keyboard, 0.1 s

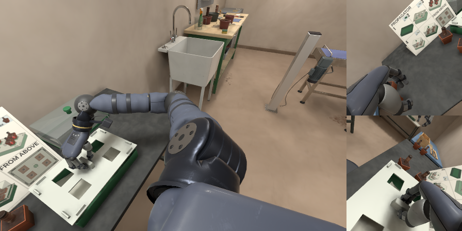R -326 505 291, 0 100 -2, -43 -2 -90, 9, tips 15 34 124, 23 57 126, 6 57 126, -10 43 56, -22 42 51. L -445 376 -254, 0 100 0, 84 0 -54, 34, tips 15 -22 124, 24 -72 126, 6 -71 125, -10 -41 66, -21 -39 60. Base. Head -72 42. Camera 600, 0 67 74, 100 0 0

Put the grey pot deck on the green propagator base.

R> f5 x9
